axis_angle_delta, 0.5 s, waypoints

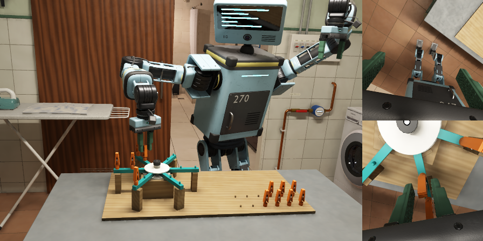R 252 -628 1016, 0 0 -100, 14 -99 0, 27. L 404 154 1373, 0 0 -100, 0 -100 0, 110. Base. Camera 1293 -1052 1445, -84 47 -27, 47 88 4

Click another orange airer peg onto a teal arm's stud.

right position: 2.6 2.4 5.5; rotation: -0.04 0.06 1.00 0.5
left position: 0.0 0.0 0.0; rotation: 0.15 0.76 -0.63 0.1
base: 0.0 0.0 0.0
